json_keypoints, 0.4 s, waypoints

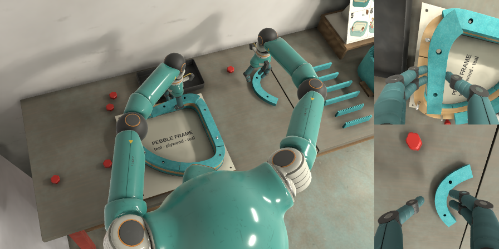R 548 -495 74, 0 0 -100, 6 -100 0, 48, tips 0 -33 145, 12 32 147, -12 32 147. L 536 -110 116, 0 0 -100, -100 -8 0, 29, tips 0 23 145, 12 -23 146, -12 -23 146. Base. Camera -213 230 1325, 45 -24 -86, -42 -91 4
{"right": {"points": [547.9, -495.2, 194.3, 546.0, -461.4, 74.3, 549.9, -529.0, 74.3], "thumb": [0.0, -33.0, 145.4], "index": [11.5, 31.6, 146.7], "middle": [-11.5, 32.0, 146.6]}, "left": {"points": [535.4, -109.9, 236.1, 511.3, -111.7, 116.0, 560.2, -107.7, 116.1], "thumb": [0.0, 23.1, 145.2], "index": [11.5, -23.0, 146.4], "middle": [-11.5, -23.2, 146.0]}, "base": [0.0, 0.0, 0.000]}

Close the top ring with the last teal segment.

{"right": {"points": [547.8, -495.1, 194.5, 546.0, -461.5, 74.5, 549.8, -528.8, 74.5], "thumb": [0.0, -33.1, 145.3], "index": [11.5, 31.8, 146.7], "middle": [-11.5, 32.1, 146.6]}, "left": {"points": [535.3, -109.9, 236.3, 518.6, -111.1, 116.3, 552.6, -108.2, 116.4], "thumb": [0.0, 11.0, 141.3], "index": [11.5, -12.6, 143.7], "middle": [-11.5, -14.3, 143.7]}, "base": [18.6, 24.9, -0.057]}
